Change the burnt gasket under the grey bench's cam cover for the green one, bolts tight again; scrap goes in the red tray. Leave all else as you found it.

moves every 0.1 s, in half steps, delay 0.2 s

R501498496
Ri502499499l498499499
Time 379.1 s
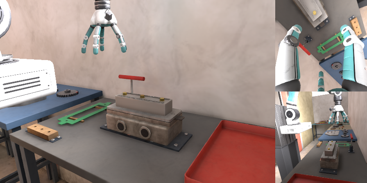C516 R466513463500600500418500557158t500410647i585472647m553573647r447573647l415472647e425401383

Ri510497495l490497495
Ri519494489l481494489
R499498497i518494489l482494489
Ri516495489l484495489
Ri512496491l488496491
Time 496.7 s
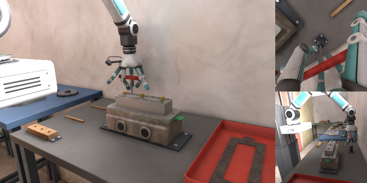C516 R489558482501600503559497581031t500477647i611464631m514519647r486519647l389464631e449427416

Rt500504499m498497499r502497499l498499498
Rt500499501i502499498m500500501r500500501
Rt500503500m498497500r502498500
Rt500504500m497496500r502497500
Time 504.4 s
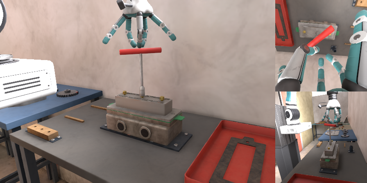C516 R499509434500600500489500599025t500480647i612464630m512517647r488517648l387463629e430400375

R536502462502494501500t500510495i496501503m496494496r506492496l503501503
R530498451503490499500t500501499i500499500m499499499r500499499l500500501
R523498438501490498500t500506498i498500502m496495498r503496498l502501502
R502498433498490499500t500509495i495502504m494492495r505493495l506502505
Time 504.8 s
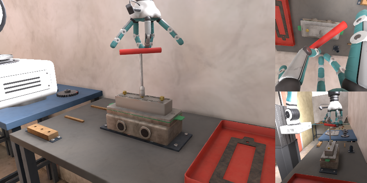C516 R506511431499600500487500599011t500488645i612464630m509512645r492511645l388463629e435401376

R471500431498490499500t500512493i494502505m492490493r507490493l507503506
R446498449500490500500t500492504i503500498m502503503r498504503l498499498
R426498481500490500500i506498495l490497491
R428500518500488500500m502504503
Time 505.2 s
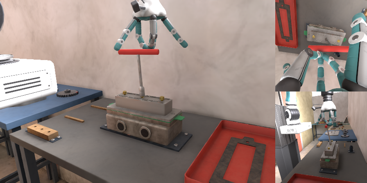C516 R505511416500600500478500598000t500496641i607465634m506507643r494506643l397467638e427399369

R446500551500488500500m502503502
R480500569499490502500l496499496
R519500572499490502500l497499497
R551502554500490500500l497499497
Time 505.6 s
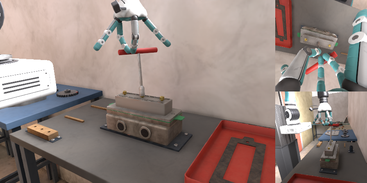C516 R492511420501600501471500596011t500486646i613463629m508510646r492510646l389464631e422398367

R573500521500490500500l498499498
R572500482502490501500l497499497
R556500448502490501500
R526498426501490498500l498499498
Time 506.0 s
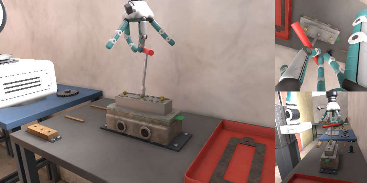C516 R501512432500600499463501593012t500486646i613463629m508511647r492511647l389464631e432400375

R486498423501490498500
R451498441500490500500
R428498471500488500500
R425500508498488499500m502499500
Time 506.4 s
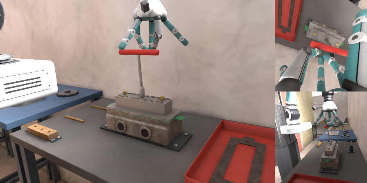C516 R507512418500600501456499590012t500486646i613463629m508511647r492511647l388463630e431400371

R440502545498490499500m503500500
R472500569500490500500m501500500
R510500575499490502500
R544500557499490502500
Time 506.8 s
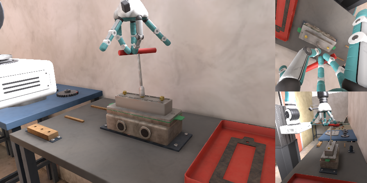C516 R493512419501600500449500586011t500486646i613463629m508511647r492510646l387463629e422398367

R571500529502490501500
R573500491502490501500
R564500455503490499500
R534500431503490499500t500499501
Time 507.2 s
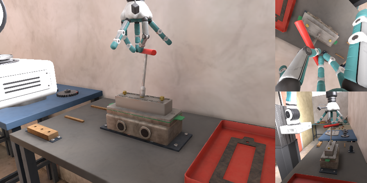C516 R500512432500600499442500582012t500487646i613463629m509511647r492511647l387463629e432400375

R495498422501490498500
R457498434498488499500
R431498461498488499500
R424500499500490500500
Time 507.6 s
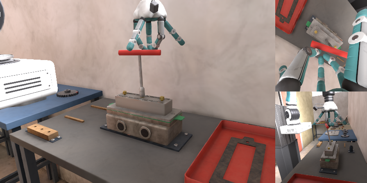C516 R508512419500600501436499577012t500486646i613463629m509511647r492511647l387463629e432400372

R434500537500490500500
R464500562499490502500
R499500576499490502500
R537500566500490500500
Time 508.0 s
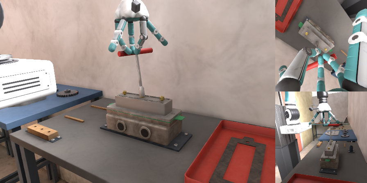C516 R493512418501600501430500571011t500486647i613463629m508511646r492510646l387463629e422398366

R565500539500490500500
R574500500502490501500
R570500463502488501500
R543500437502490501500
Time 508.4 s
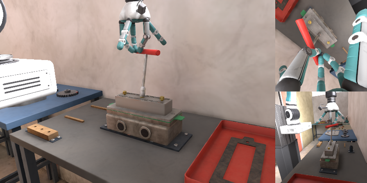C516 R499512432500600499424500565011t500487646i613463629m508511646r492511647l387463629e431400375

R506498422501490498500
R467496429501490498500
R435498454501490498500
R425500489498490499500
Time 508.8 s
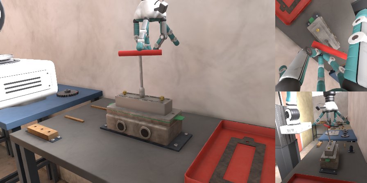C516 R508512420499600500419499559012t500486647i613463629m508511646r492511647l387463629e433400372

R431500529498488499500m502501501
R452500553500488500500
R481502561499490502500
R506500555499490502500
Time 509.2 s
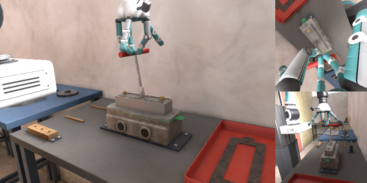C516 R494512418501600500415500552011t500486647i613463629m508511646r492509646l387463629e423398367

R521500543500490500500
R524500527502490501500
R521498514502490501500
R513498505502492501500
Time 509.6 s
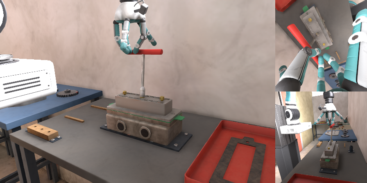C516 R493512430500600500411501545012t500486647i613463629m509511647r492511646l387463629e427399372

R506498502
hold
hold
hold
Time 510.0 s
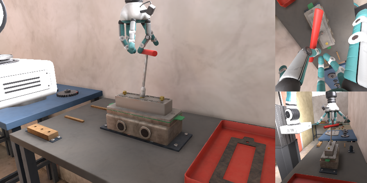C516 R497513432500600500408499540012t500486647i613463629m509511647r492511647l387463629e430400374

R485496488t500496500m502503500r498503500
R473492480t500492500m504505500r496505500
R476484479t500490500m505508500r494508500
R488476481500494500500t500490500m506509500r493509500
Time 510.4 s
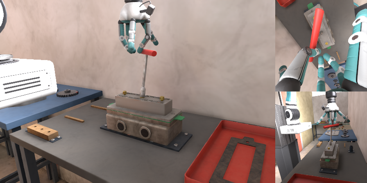C516 R495512431500600500408499540013t500485647i613463629m509512647r491512647l387463629e429399373

R512478483500472500500t500491500m506509500r494509500
R535484485500446500500
R550492485498428499500
R553500487498422499500
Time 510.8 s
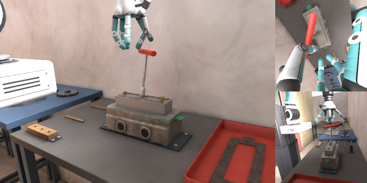C516 R493508428500600501405500531036t500473647i613463629m515521646r485521646l387463629e424398369

R542518489500436500500
R524532491500458500500
R499528491500478500500
R480518491
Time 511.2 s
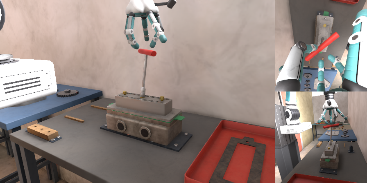C516 R504509425500600500402500479044t500470647i613463629m517524647r483524647l387463629e430400372

R474506491
R474502489
R476502490
R479508493
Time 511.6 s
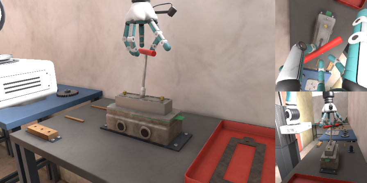C516 R501514424500600500405500470044t500470647i613463629m517524647r483524647l387463629e430399372

R492520497
R506534500
R518544504
R523550508
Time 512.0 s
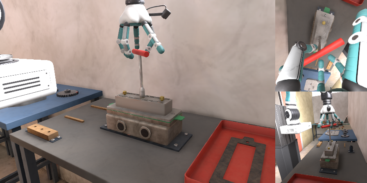C516 R497516423500600500405500470044t500470647i613463629m517524647r483524647l387463629e429399371

R521548507
R515542505501502498500
R509534503501506498500
R506526500501518498500
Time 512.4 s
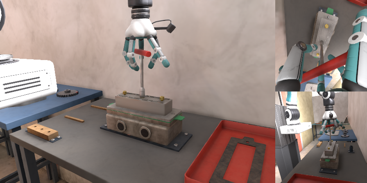C516 R502527424499600500405499470044t500470647i613463629m517524647r483524647l387463629e437402377

R506512496500550500500
R504502489502580501500
R503498486503596499500
R499498485500600500500
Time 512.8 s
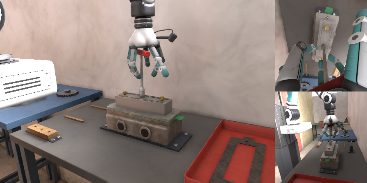C516 R504533425500600500400500497044t500470647i613463629m517524647r483524647l387463629e441404379

R494498485499600502500
R494498485500600500500
R494498487500602500500
R491498490500602500500
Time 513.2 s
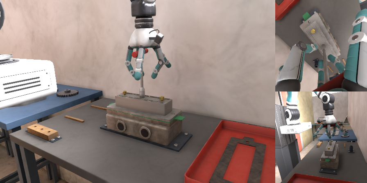C516 R504533422500600500420500559044t500470647i613463629m517524647r483524647l387463629e440403378

R488498492500600500500i499500501
R486498493500600500500
R487500495499602502500
R488500498499600502500i499501500r499499500
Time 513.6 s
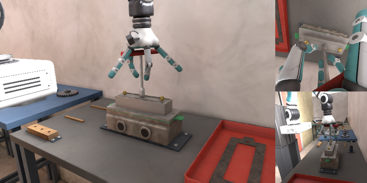C516 R502533420500600500484500599044t500470647i613463629m517524647r483525647l387463629e439402377

R487498500500594500500
R489498501500582500500i502501498
R494498500502550501500i501501499
Ri501502500
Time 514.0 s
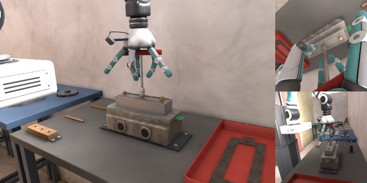C516 R499533420500600500554500584044t500470647i610463631m517524647r483525647l387463629e437402377

hold
Rr499498500
R499498497500508500500
R496498499500530500500i502502499
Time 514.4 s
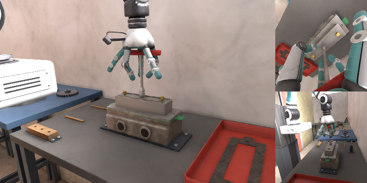C516 R498533420500600500570500571044t500470647i611463631m517524647r483525647l387463629e437402377

R494498500500552500500
R493498502502562501500i502502499r499497500
R494498504502566501500i502501499
R494498504500570500500i503501498
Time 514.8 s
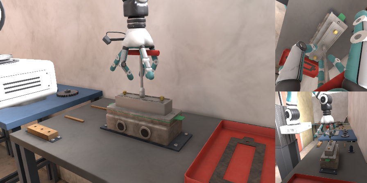C516 R498533421500600500585500553044t500470647i612464630m517524647r483525647l387463629e437402377

R496498505500570500500
R496500505503570499500i502502499r499496499
R497500503501572498500
R499500504500572500500
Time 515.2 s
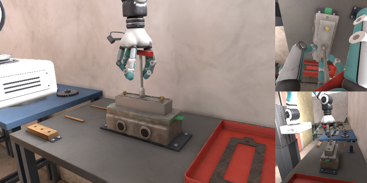C516 R497533422500600500600500510045t500470647i614462627m517524647r482525647l387463629e437402377

R500500506500572500500i500503501
R501500504500572500500i500504501r499495499
R501500504500568500500
R499500502500546500500i500505501
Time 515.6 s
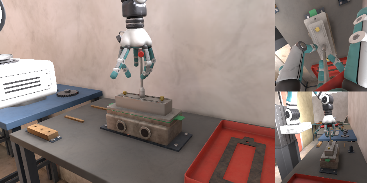C516 R497533424500600500594500465045t500470647i614461627m517524647r483526647l387463629e437402378

R499498497500526500500
Rr498495500
Rr498494500
R501498498501516498500i502505500r497494500
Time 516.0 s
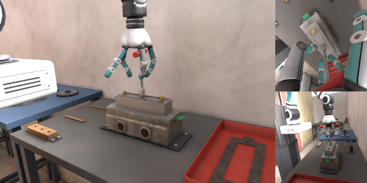C516 R497533425500600500585500447044t500470647i612462629m517524647r483525646l387463629e437402378

R500498500501530498500
R499498502500544500500i502505500
R502500501502550501500i502505500
R502500501500550500500i503505499r498494499
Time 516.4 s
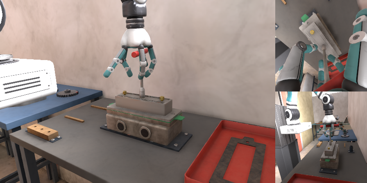C516 R497533425500600500580500441044t500470647i613463628m517524647r483525647l387463629e437402378

R500500500500538500500i503504498
Ri503505498
Ri501506500
Ri501506501r498493499
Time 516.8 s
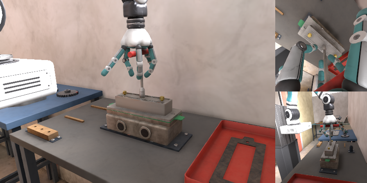C516 R497533426500600500568501427044t500470647i614462628m517524647r483525647l387463629e437402379

R501498498501522498500i500506501
R503498499501532498500
R502500501500542500500i501505500r497493498
R502498501500536500500i501505500
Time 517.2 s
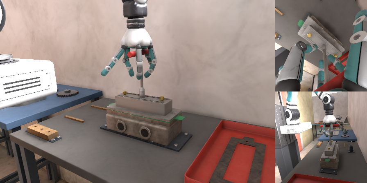C516 R497533426500600500567500426044t500470647i612464630m517524647r483525647l387463629e437402379

R501498498
R501498498503522499500
Ri503505499r497494500
hold
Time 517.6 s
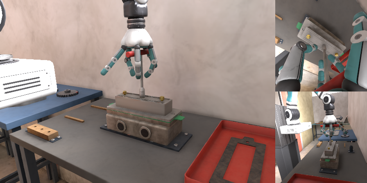C516 R497533426500600500560500420044t500470647i609464632m517524647r483524646l387463629e438403379

hold
Ri504504498
R501498498500526500500i505504497r497493499
R503500499500538500500i505504497
R503500499500542500500i505505497
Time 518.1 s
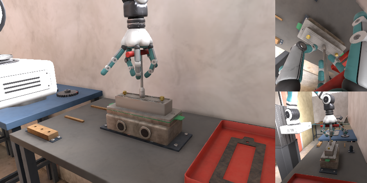C516 R498533426500600500559500419044t500470647i611464631m517524647r482525647l387463629e438402379

R501500498i505507497
R501500498i506507497r496489499
Ri504509499r496488499
R501500498500536500500i503509500r496487498
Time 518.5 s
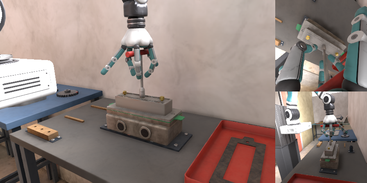C516 R498533426500600500556500417046t500470647i612459628m517524647r483528647l387463629e438402379

Ri504510499r496486498
Ri505510498r496485498
R499500496500524500500i505511499r495485498
R498500493500504500500i504512499r496484497
R496500492498488499500i505512498r497486497
R496498492498474499500i504507497r498491498
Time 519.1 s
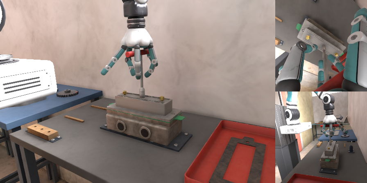C516 R498533426500600501560501420044t500470647i613463629m517524647r480523647l387463629e438402379

R498488493500468500500i504505497r500497499
R505474493500470500500i499497500r502505501
R511470491500478500500i497494502r503510502
R517474487500490500500i496493502r503510502
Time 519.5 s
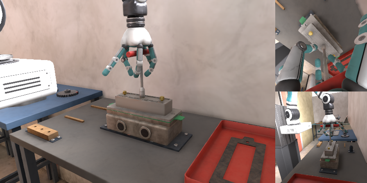C516 R497531425500600500577500437041t500470647i618473626m517524647r478512644l387463629e437402378

R515482488500498500500i497494502r502507501
Rr501504501
hold
hold
